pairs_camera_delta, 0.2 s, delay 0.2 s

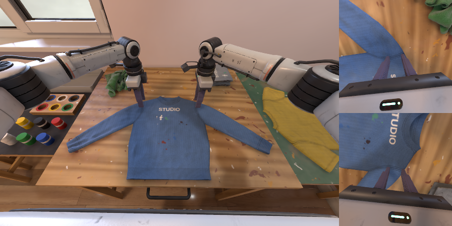R 142 -58 623, 0 64 77, 1 -77 64, 42. L -141 -60 624, 0 64 77, 1 -77 64, 42. Base. Camera 1304, 0 -63 -77

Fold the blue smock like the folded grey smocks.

R: position x=+0 y=+4 z=+15 rotation rx=+0.3 ry=-0.1 rz=+0.0 | L: position x=+0 y=+5 z=+15 rotation rx=+0.4 ry=+0.0 rz=-0.1 | base forward=+0 left=+0 turn_left=+0.0
